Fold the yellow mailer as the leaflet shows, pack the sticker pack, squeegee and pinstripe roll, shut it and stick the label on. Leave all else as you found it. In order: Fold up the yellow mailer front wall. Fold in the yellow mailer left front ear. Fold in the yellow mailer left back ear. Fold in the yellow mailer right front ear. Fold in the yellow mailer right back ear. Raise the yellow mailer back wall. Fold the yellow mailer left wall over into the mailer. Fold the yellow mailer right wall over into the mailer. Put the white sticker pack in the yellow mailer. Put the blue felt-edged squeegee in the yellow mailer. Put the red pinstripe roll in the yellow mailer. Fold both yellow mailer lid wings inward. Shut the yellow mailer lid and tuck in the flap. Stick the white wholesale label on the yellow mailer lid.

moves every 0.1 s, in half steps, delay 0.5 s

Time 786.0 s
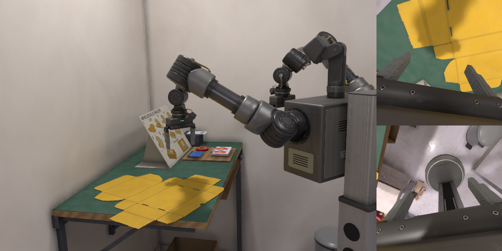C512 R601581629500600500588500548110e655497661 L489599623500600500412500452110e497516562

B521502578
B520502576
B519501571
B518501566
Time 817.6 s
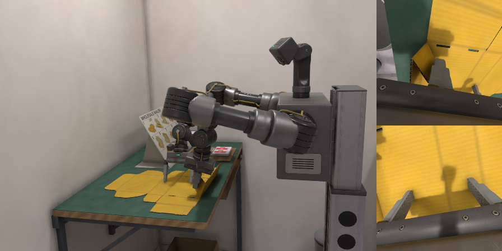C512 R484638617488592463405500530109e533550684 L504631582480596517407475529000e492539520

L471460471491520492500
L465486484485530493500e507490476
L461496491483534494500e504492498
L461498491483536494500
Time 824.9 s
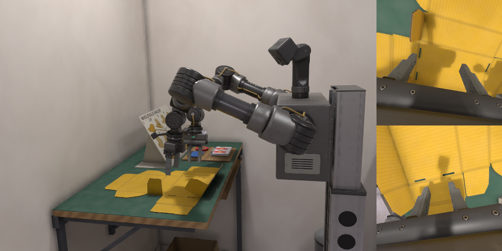C512 R506622640494598482405500530030e546531695 L482618597487599504530500595094e499526538

R589538472509500494500 L505558499
R567550459506498494500e449518448 L500534500
R531560441504498498500e431532425 L498518499
R498560433502500504500e429542417 L499520497
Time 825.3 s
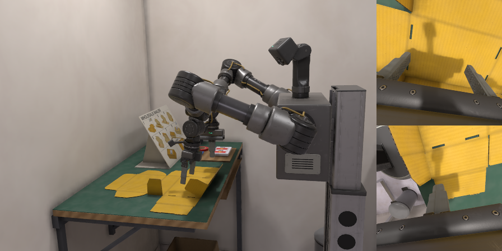C512 R528620648499600494405500531000e554524701 L496629597484599505530500595110e498529541

R488540453
hold
R497502501
hold
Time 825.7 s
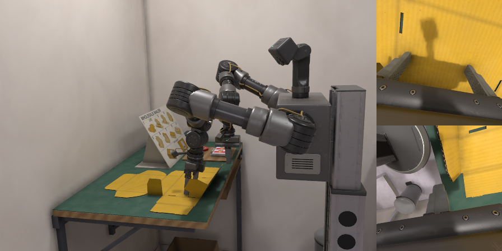C512 R544628641502600499405502530000e549525695 L498638597484599505530500595110e496537544

hold
hold
R496500500
R495500501
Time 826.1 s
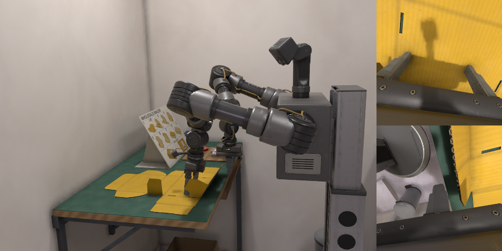C512 R543635633500600500405500530000e539531683 L498639597483598505530500595110e496538544

hold
hold
hold
R468502511503500507500
R439500524505500515500
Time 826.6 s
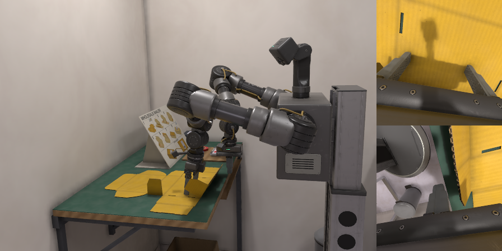C512 R543635633500600500405500530000e539531684 L498639597483598505530500595110e496538544

R430490528501500517500
R434478523497500517500
R436472506494500517500
R435472484492500516500e509484501
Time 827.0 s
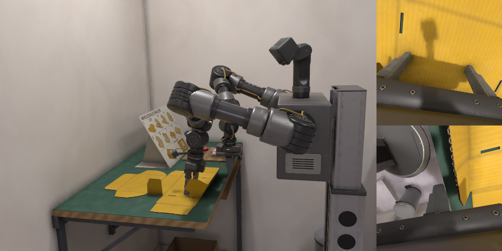C512 R542635634500600500405499530000e539531684 L498639597483598505530500595110e496538544

R442482460493500515500
R453492446497498512500
R470504437500500512500
R485514435502500513500
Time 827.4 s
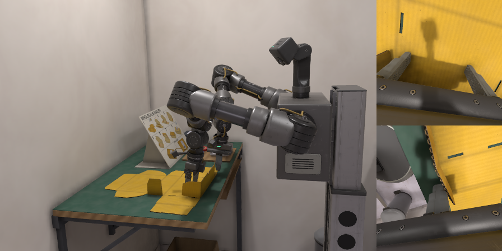C512 R529632639487599500406488530000e542530688 L498639597483598505530500595110e496538544

R505522442
R516514458501500503500
R518474490
R516434517e539438521
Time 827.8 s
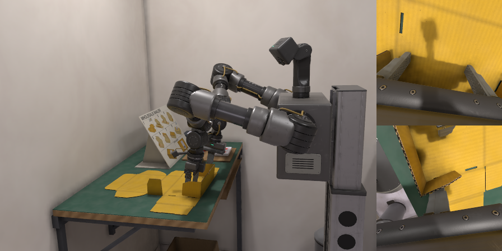C512 R519629632479598497407480530000e541528685 L498639597483598505530500595110e496538544

R516424535499496495500e554434549
R513436541499492490500
R495462539506480487500
R475486534508470486500
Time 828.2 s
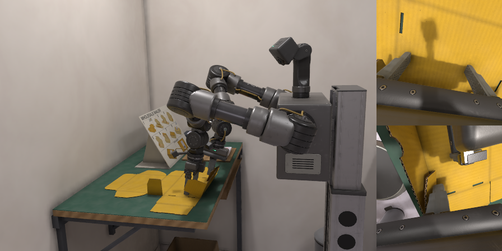C512 R519632620473596498408475530000e535530671 L498639597483598505530500595110e496538544

R465498530510466487500
R465498530510466487500
R467498531511466486500
R467498531510464487540
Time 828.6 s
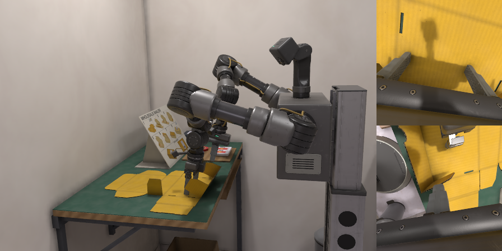C512 R523616627477597497406478526000e544518680 L498639597483598505530500595110e496538544

R463504531510462492540
R461512530509462496540e494502494
R460516527507462500540e496504495
R458518526504462500534e496508500
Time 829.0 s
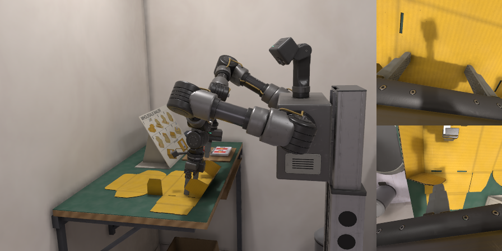C512 R517615633487599500401487500000e547519685 L498639597483598505530500595110e496538544

R457520528503462502500
R457520528505462503500
R459518529505462503500
R460518527506462501500
